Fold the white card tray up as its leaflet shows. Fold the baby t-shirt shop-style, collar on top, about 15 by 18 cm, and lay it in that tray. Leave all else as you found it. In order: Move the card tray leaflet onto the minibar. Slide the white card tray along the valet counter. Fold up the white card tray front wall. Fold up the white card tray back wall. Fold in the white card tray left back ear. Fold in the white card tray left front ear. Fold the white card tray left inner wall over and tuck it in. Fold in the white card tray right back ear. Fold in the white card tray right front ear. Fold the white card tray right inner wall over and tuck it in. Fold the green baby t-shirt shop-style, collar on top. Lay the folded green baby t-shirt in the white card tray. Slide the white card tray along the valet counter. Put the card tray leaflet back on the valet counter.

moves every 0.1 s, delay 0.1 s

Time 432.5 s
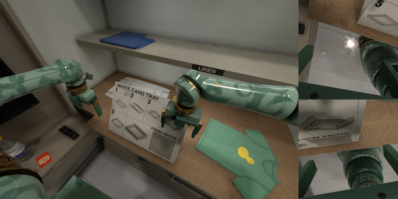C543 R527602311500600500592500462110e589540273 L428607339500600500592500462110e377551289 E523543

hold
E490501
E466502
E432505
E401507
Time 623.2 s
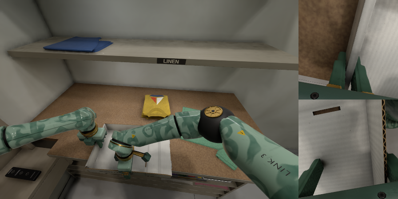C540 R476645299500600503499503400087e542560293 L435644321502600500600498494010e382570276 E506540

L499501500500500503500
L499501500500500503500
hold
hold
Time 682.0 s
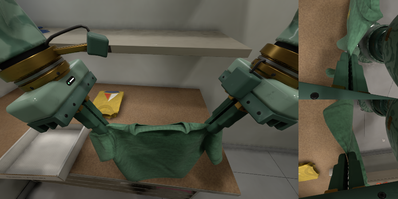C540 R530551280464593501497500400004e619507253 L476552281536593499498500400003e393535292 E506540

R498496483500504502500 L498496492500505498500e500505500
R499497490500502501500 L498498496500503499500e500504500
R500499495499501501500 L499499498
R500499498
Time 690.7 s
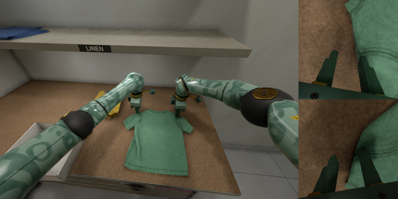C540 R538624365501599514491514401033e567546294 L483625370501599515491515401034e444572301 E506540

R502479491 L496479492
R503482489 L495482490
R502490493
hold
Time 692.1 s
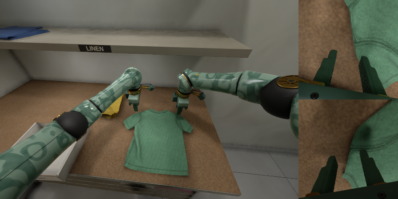C540 R538618360501599514494514401037e574538293 L481619367501599515496515401038e439573300 E506540

R496497479497490500500 L495498494497485499500
R495497477496489500500 L494498493497483499500
R495496476496488500500 L494498493497482499500
R494496476496488499500 L494498493496483499500
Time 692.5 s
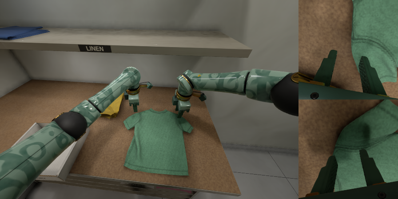C540 R537617352500599510509510401037e579535292 L479618364499599511519511402038e438574300 E506540

R495497476496488499500 L495498493496483499500
R495497476496488499497 L495497493496482499500
R495497476496489500500 L494498493497482499500
R494497476496489500500 L494498494497483499500
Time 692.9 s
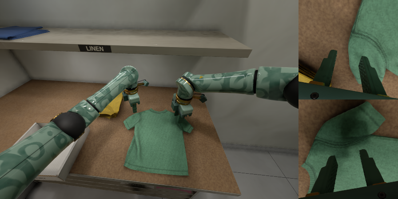C540 R535616341500600505527505404034e582531291 L477617361499600505544505410038e436574300 E506540

R491497477497487500500 L495499494497483499500
R488497476497486499500 L495499494497483499500
R483498476498485499500 L494500494498483499500
R478499476499484500500 L494501495498483499500
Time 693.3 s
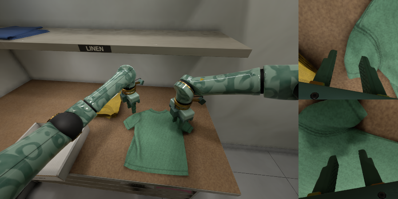C540 R530615331500600501545500411034e582529290 L474617359500600501565500424038e434574300 E506540

R474500476499483500500 L494502496499483499500
R473500476499483500500 L494502497499483499500
R472501476500483500500 L493502497499483499500
R472501476500482500500 L494502496500483499500
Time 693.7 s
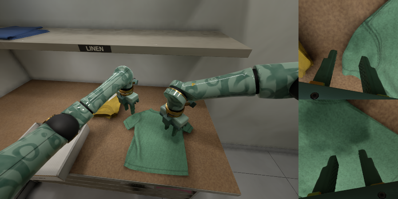C540 R519615321500600500566500425034e577527292 L472618357501600499583498444038e431575299 E506540

R471500476500482500500 L494502496500484499500
R471500476500482500500 L494502496499484499500
R471500476500482500500 L494502496499483499500
R471501476499482500500 L494503497500483499500
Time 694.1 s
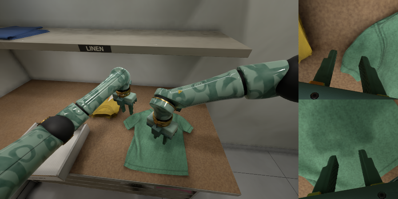C540 R507615311501600500584500446034e568527293 L469619356503600499594497466038e427576298 E506540

R471501478499483500500 L495502497500485499500
R470502480500484500500 L496502497499487499500e496505496
R469504483500486500500 L496503498500490499500
R468507486500487499500 L497504498500494500500
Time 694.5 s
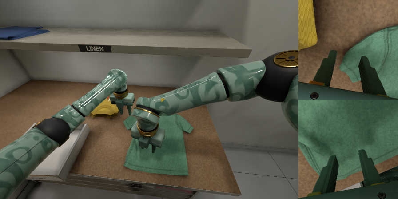C540 R494616302501600500595499468034e556528294 L467621355505600499599495487038e425578297 E506540

R466508489499489498500 L498503499500497500500
R466509491499490498500 L500503500
R469508492500491498500 L500503500
R474507494500493499500 L501502499
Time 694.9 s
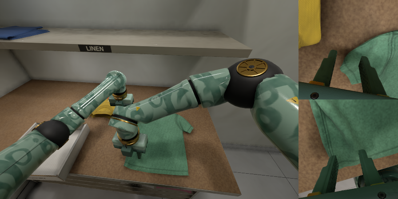C540 R480620297504600499599496484034e541532292 L467622355505600499599495491038e425579296 E506540

R481505496500495499500 L500501499
R488503497500497500500 L500501499
R495501498500498500500
R499500499
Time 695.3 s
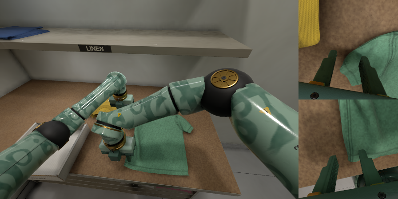C540 R473622296505600499599495491034e535534291 L467623355505600499599495491038e425579296 E506540

hold
hold
R502503499 L502503497500500500503
R504507499 L504507494
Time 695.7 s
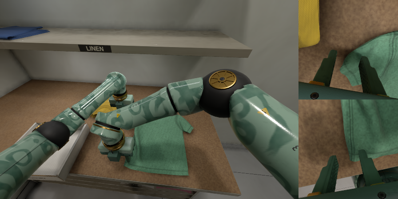C540 R473623295505600499599494491034e535534291 L467624354505600499599495491041e425580296 E506540

R504510499e504511502 L503510495
R502510499e504513502 L501509498
R500509499e502512501 L500508499
R500507499e501510501 L500507500
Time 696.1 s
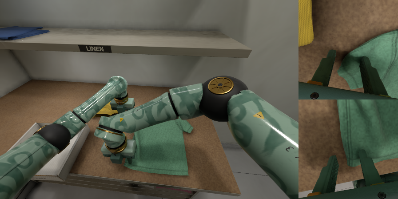C540 R474627295505600499599495491034e536539291 L467628353505600499599495491041e425582294 E506540

R500505500e501507500 L500505500
R500504500 L500504500
R500503500 L500502500
R500503499 L501503499
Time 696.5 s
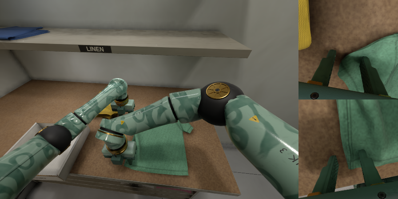C540 R474629296505600499599495491034e536542292 L467630354505600499599495491041e425583294 E506540

hold
hold
hold
R501502499500500500495 L501501499500500500494
R502502499500500500490 L502501499500500500488
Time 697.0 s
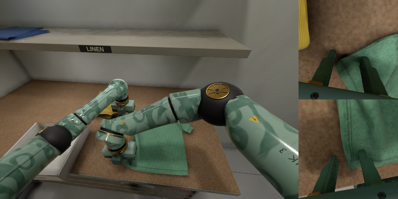C540 R474629296505600499599495491032e536542292 L468631353505600499599495491041e426583294 E506540

R503502499 L504501499
R503502499500500500496 L503501500500500500495
R503502499 L504501499
R503502499500500500495 L503501499500500500494
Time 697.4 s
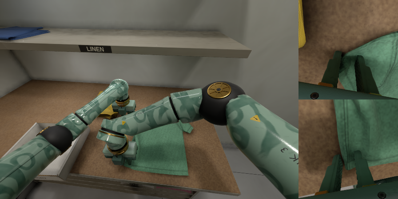C540 R475629296505600500599495491020e537541292 L469631353505600500599495491023e426583294 E506540

R504502499 L504501499
R503502499500500500496 L503501500500500500495
R504502499 L504501500
R504503499500500500497 L503501500500500500496
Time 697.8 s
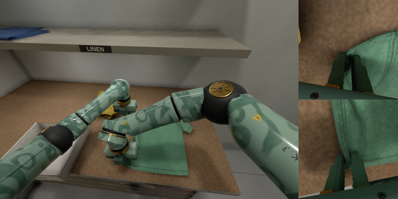C540 R476629296505600500599495491011e538541292 L470631353506600500599494491012e427583295 E506540

R504502499 L504501499
R503503499500500500495 L503502499500500501495
R504503499 L503502499
hold
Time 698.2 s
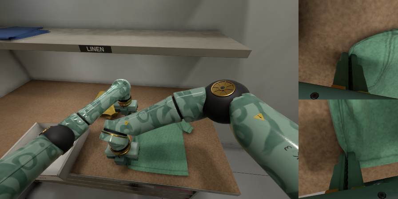C540 R477629295505600500600495491002e539541293 L471631353505600500599495491003e428583295 E506540

L502502500
hold
hold
hold
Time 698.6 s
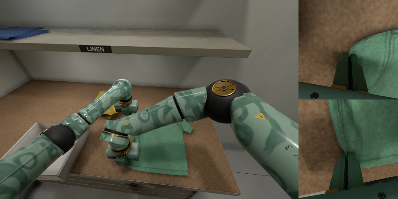C540 R477629295505600500600495491002e539541293 L472631353505600500599495491003e429583295 E506540

R503500500 L502496500
R503497499 L502491500502500499500
R502494499 L502487500503500499500
R502492499 L503486499503500500500
R502492499 L505485500503500500500
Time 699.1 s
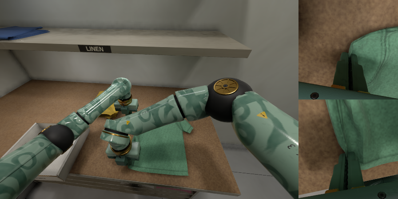C540 R478627295505600500599495491002e540539293 L473627353506600502599494491003e427582295 E506540

R503492499500500501500 L506485500504500500500
R504491499500500504500 L508485499504500502500
R504491499500500507500 L511485499504499503500
R506492499500500509500 L514485499505499504500
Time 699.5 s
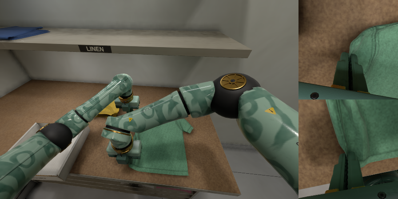C540 R479624295501600500600499491002e546537294 L476620353504600508600497491003e428580296 E506540

R507492498501500509500 L516485499505500504500
R507492497501500510500 L517487499505500504500
R507493498501500510500 L520489499505499504500
R509495498500500510500 L521491498505499504500
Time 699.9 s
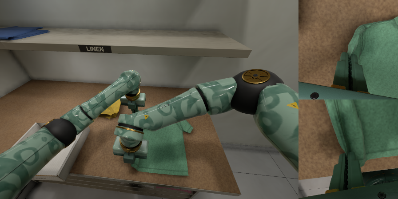C540 R482620294487599501599513491002e557536295 L483615353498599515600503492003e433577298 E506540

R510496498500500510500 L522493498505499504500
R510497498501500510500 L523495498505499504500
R509498498501500510500 L523497499504499504500e524499501
R509500498501500510500 L523500498502499504500
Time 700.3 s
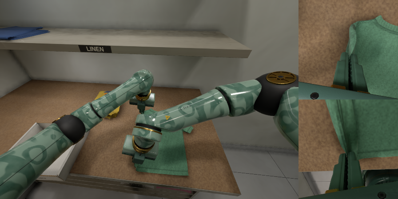C540 R486619294473596502596528492002e570539294 L492612352492597522599509494003e441575299 E506540

R510502498501500510500 L523503498501499504500
R510503498501500510500 L521505499501499504500
R508503498501500510500 L520507498501499504500
R507504499501500510500 L518509498501499504500
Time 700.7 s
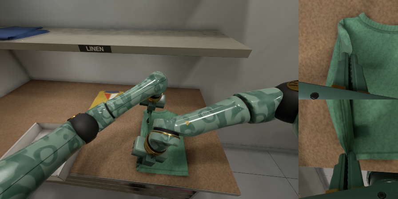C540 R490620293458591503591542492002e582544292 L502614352486596523599516495003e452573299 E506540

R507505499501500509500 L517510499500500504500
R506506498501500509500 L514511499500500504500
R505506498501500509500 L512512499501499504500
R504506499501500508500 L509512499501499503500
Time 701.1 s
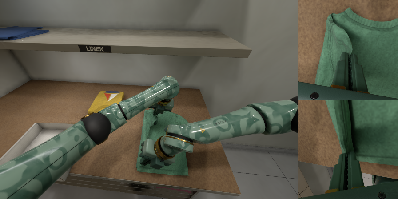C540 R493622293446584505584554493002e592551287 L508619351480595523598522496003e462572297 E506540

R503506499500500508500 L507512499500499503500
R502506499500500507500 L505512500500499503500
R502505499501500505500 L504511500
R501505499501500503500 L503510500501500501500
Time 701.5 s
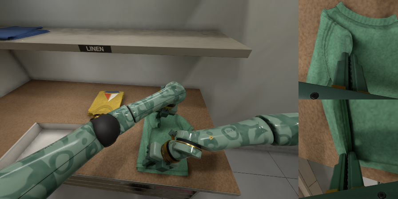C540 R494624293437578505578563493002e597556284 L511624351475594523596526498003e468571295 E506540

R500504499 L501509499
R500503499 L500505499
hold
hold
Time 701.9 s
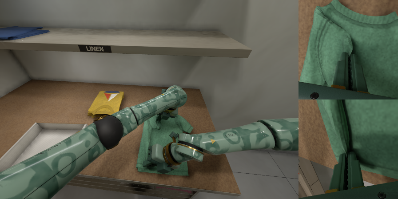C540 R494626292436577506576564493002e597558283 L512627351474594524596527498003e469572295 E506540

hold
R501498500500500500511 L502499499500500500511
R503497499500500500518 L505499499500500500521
R506497499 L508499498
R510500498 L510499498
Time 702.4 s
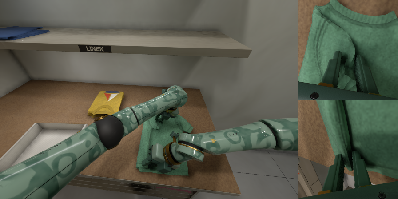C540 R495625292436577506576564493020e599557283 L513627351475594524596527498024e471571294 E506540

R511499499500500498500 L513499499500500499500
R513497499499500496504 L514498498500500497500
R514492498499500493500 L512494498499501495500
R515487498499500491504 L509490499499502493504
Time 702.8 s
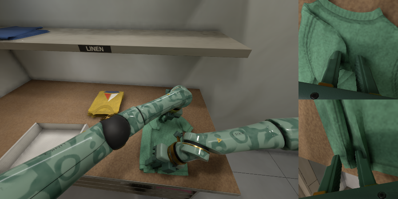C540 R500624292439579505579561493024e601552282 L519627351477594524597524497024e475568293 E506540

R516482498499500490500 L504484500499502492500
R517481498499500489500 L499481500500502493500
R512487498 L497487500500501496500
R504495499500500497500
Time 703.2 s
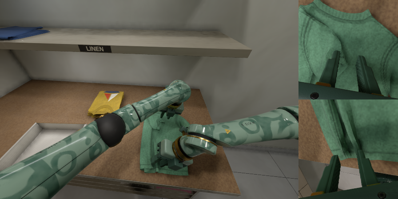C540 R507617292451587505587549492028e602542282 L520620351488596524599514494028e468570296 E506540

hold
hold
L500499499
hold
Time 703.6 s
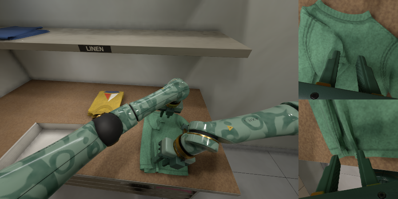C540 R508617291452588504587548492028e601542283 L520620351488597523599514495028e468570296 E506540

hold
hold
L497498499499500499500
R500500499500500498496 L493497499498500498500
R501500500500500497500 L486495498495501498500
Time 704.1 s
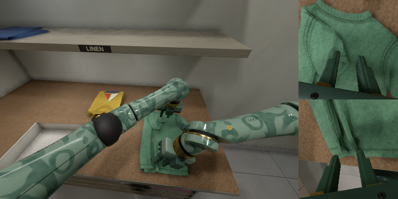C540 R508617291453588504588547492027e601541283 L519619350489597522599512494028e466570296 E506540

R501500500499500495493 L480493497493501497503
R501500500499500494500 L475491496491501496500e473503508
R501499500500500493495 L472490495490501495500e471502507
R500500501500500493500 L470490495490500495500
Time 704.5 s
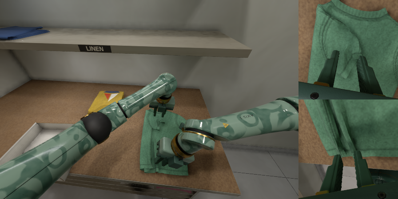C540 R508617291460592504591540492015e597538285 L509616349495599510599506492031e456572299 E506540

R499500501499500493496 L471491495491500496500
R495502501499500492500 L470495495494501497500
R491502501499500491497 L469497496496500498500
R488503501499500490500 L468498496
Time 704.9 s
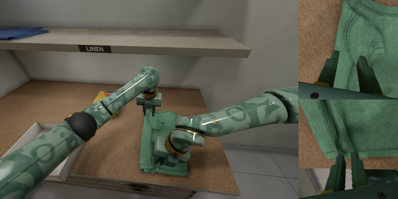C540 R506618292472596502595528491005e588535289 L496613347500600501600500491031e444574300 E506540

R487503502499500490494 L468499495499500500503
R486504502499500490500 L468500495
R486504502500500490500 L468500495
R488505502500500490500 L469500494e472505494
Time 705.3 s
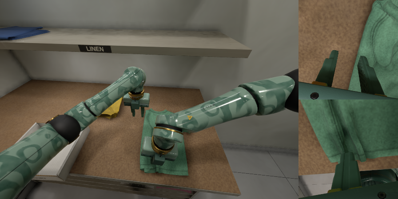C540 R501620293486599501599514491000e574533293 L482613345500600500600500491034e430576299 E506540

R490506501499500491500 L470500492e473505493
R492507501499500493500 L473500491e474503493
R494508500500500494500 L477499491e477501493
R496506500500500496500 L484499493
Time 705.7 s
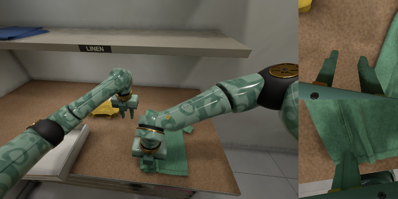C540 R497623293498600500600502491000e563533294 L470613342500600500600500491034e419577295 E506540

R498504500500500498500 L490499496
R500506500
R500508499
R500508499
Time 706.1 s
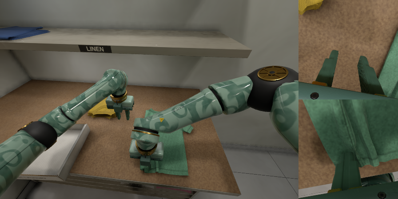C540 R496626294500600500600500491000e560535295 L468613341500600500600500491034e416577295 E506540

R500506499
R500505500
R500504500
hold
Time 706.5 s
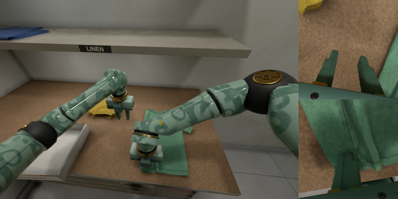C540 R496628294500600500600500491000e560537295 L468613341500600499600500491034e417577295 E506540

hold
R499501500
R498502500
R497502500
R495502500
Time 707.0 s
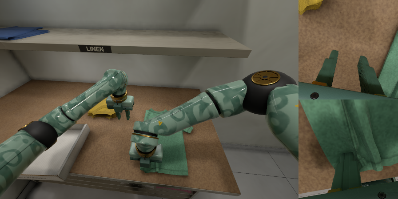C540 R496628294500600500600500491000e559537295 L468613341500600500600500491034e416577295 E506540

R493502500
R492502500
R492502500
R492502500
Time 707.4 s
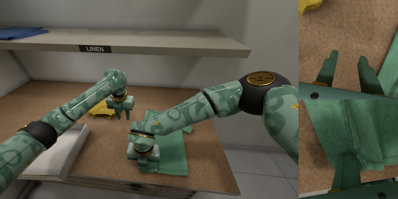C540 R493628294500600500600500491000e556537295 L468613341500600500600500491034e417577295 E506540

R494501500
hold
R499497499
R500491499
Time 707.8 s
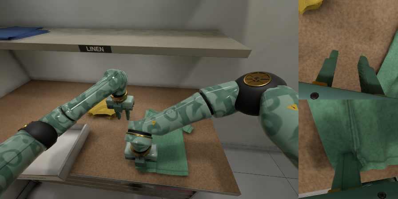C540 R492628294500600500600500491000e556537295 L468613341500600499600500491034e417577295 E506540

R502486499
R504483499
R503488500
hold
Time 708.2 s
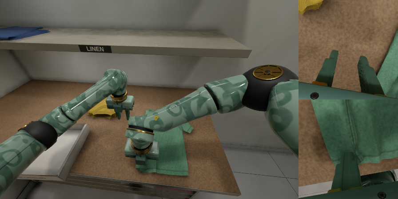C540 R493622294500600500600500491000e558533295 L468613341500600500600500491034e416577295 E506540

hold
R500499499
R500499499
Le493490503
Le487479506
